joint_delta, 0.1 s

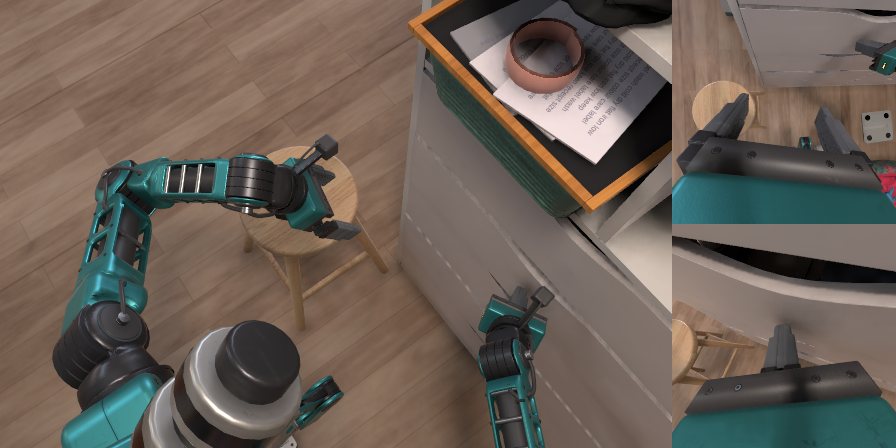R joints 66 20 -86 77 36 -42 -133, 622 -2 692, 65 35 -68, 47 -88 0, 0. L joints 36 58 -17 132 -117 99 36, 427 265 870, 53 -11 -84, -21 -98 0, 94. Torso joints 39. Camera 245 -85 1721, 17 35 -92, 82 -57 -6

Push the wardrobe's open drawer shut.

R496507502519485492513501
